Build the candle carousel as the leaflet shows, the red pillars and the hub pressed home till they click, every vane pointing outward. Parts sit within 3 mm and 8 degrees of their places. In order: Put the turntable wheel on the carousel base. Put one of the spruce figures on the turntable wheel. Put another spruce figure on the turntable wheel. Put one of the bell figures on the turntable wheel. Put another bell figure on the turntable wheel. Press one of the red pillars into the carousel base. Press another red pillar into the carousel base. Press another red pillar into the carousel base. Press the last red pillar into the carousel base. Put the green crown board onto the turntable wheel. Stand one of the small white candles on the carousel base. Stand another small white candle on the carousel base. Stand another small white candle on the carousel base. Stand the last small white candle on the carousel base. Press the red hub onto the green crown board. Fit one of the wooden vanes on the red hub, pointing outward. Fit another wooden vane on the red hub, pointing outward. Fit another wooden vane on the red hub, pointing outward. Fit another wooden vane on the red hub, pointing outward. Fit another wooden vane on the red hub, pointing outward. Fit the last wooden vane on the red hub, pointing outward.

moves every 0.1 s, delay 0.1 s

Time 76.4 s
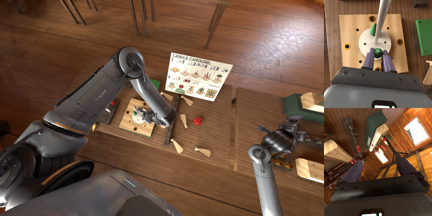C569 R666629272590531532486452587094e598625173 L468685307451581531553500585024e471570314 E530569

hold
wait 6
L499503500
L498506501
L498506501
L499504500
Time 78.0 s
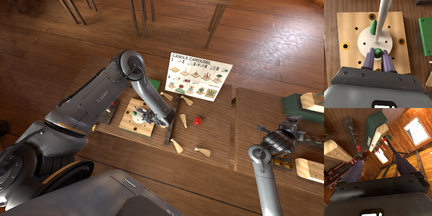C569 R666629272590531532486452587094e598625173 L468688307451581531553500585024e471573314 E530569

hold
L500502500
L500504500
L500505500
L500503500
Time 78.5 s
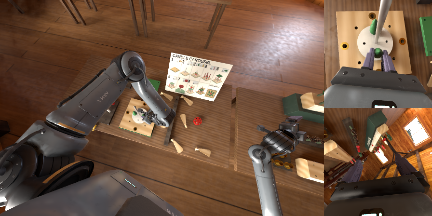C569 R666629272590531532486452587094e598625173 L468690307451581531553500585024e472574314 E530569

L500501500
hold
hold
L500500500500500500513
hold
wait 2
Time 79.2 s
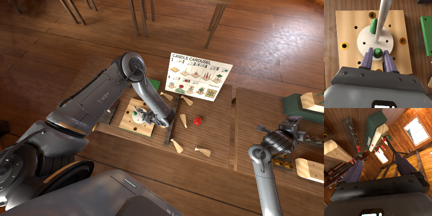C569 R666629272590531532486452587094e598625173 L468690307451581531553500585037e472574314 E530569

hold
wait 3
L505492497
L510482494
L516472491e511479496
L517464490e517464492
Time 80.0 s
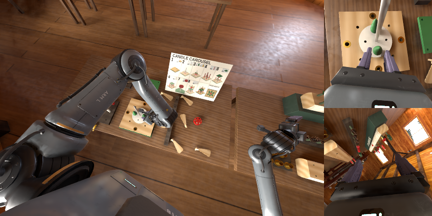C569 R666629272590531532486452587094e598624173 L473680304451581531553499585037e474568313 E530569

L510457494e509457494
L502455499e504451493
L496461501e499458494
L497470502
L498482501e494482499
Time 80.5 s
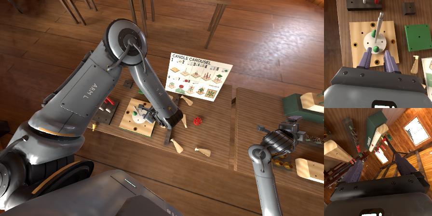C569 R666630272590531532486452587094e598625173 L474662304451581531553499585037e475547310 E530569

L498490500e500487496
L499496500
hold
L500500500
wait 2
R500496500e501494499 L500496500e501496500
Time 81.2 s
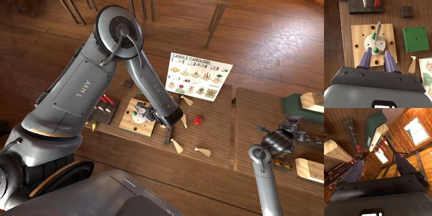C569 R666629272590531532486452587094e598625173 L473659304451581531553500585037e475543309 E530569

R500488500e501487499 L500488500e501488500
R501480500e501481500 L501481501e500481500
R500475500e501479500 L501476501e499477500
R500475500e501479500 L500475500e498476500
R500479500e500480500 L500478500e499479500
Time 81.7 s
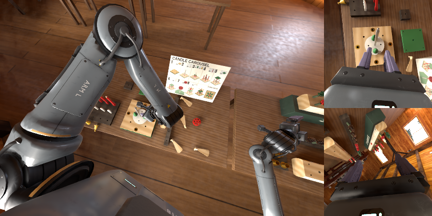C569 R666628272590531532486452587094e599623173 L473657304451581531553500585037e475540309 E530569

R500480500e500480500 L500480500e500481500
R500480500e500480500 L500480500e500480500
R500481501e500480500 L500481500e501481500
R500483501e499481500 L500484500e502483500
R500488500e498484499 L500489500e503488500
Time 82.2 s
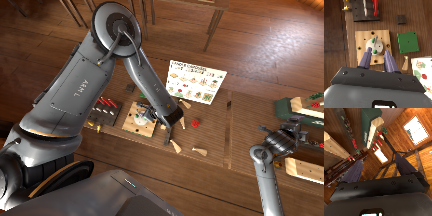C569 R666628272590531532486452587094e599623173 L473657304451581531553500585037e475541309 E530569

hold
hold
hold
hold
L500499500
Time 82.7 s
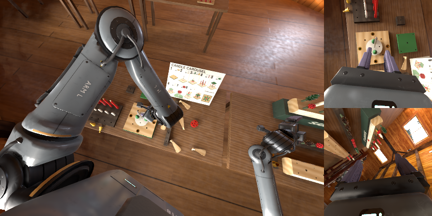C569 R666629272590531532486452587094e598624173 L473659304451581531553500585037e475543309 E530569

B500499502
B500498510
B500495523
B500493537
B500490550
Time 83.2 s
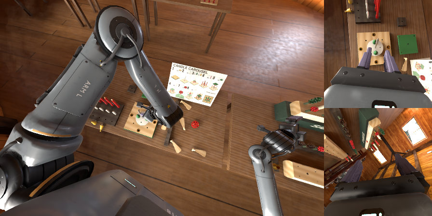C569 R666629272590531532486452587094e599624175 L473659304451581531553500585037e474543309 E530569

B501488560
B501487566
B501487570
B501487571
B501487569
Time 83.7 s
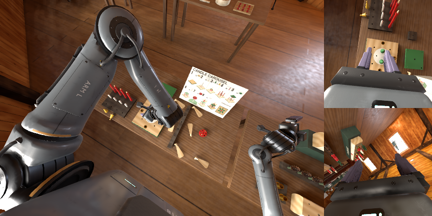C569 R666629272590531531486452587094e600624176 L473659304451581531553500585037e473543309 E530569

B501487563
B500489555
B500492544
B500494532
B500496518
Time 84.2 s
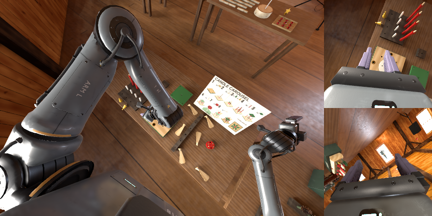C569 R666629272590531531486452587094e599624174 L473659304451581531553500585037e474543309 E530569

hold
hold
hold
hold
hold
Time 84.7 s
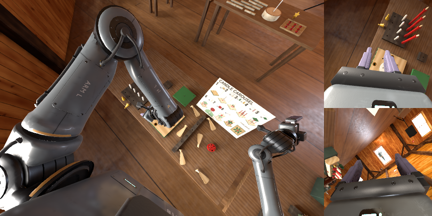C569 R666629272590531532486452587094e598624173 L473659304451581531553500585037e475543309 E530569

L494504504498498497503
L486509508497496494500
L478514513495494491500
L474518516494492488500e432511528
L471519519494491486500e410523528
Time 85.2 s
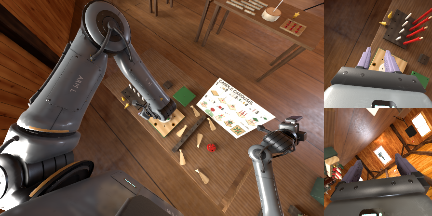C569 R666629272590531532486452587094e598624173 L467663308458588523547500589040e455545319 E530569

L469520519493491486500e400531518
L469520519494491486500e398532504
L469520520495490485500e402532490
L470520521496490485500e408533478
L469519521496491485500e417530468
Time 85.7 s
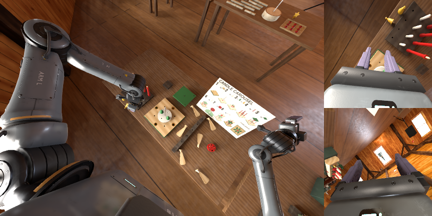C569 R666630272590531532486452587094e598624173 L450675319480598506529500596040e402563319 E530569

L469519520497491484500e430525462
L470518521497490484500e445515464
L470518522498490484500
L471518523499491484500
L471518522499491484500
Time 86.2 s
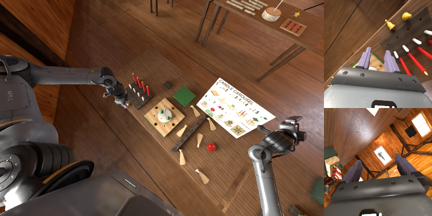C569 R666629272590531532486452587094e598624173 L431686332512599499510500599040e374570301 E530569

L471518522499490484500
L471518522500490484500
L471517523501490484500
L471517523501490484500
L471517523501490484500
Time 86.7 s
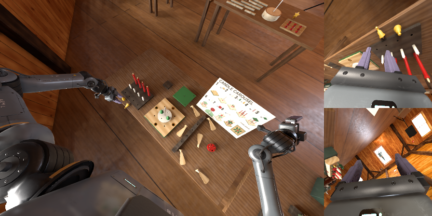C569 R666629272590531532486452587094e598624173 L416695344538592503493500600040e369573296 E530569

L472518523502491484500
L475519522503491485500
L483520515503492487500
L492520508502494490500
L499517502501497494500
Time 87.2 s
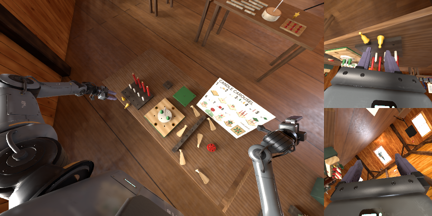C569 R666629272590531532486452587094e598624173 L402706355561578515477500597040e375587298 E530569

L502511499
L502506500500499499500
L501502500
hold
hold
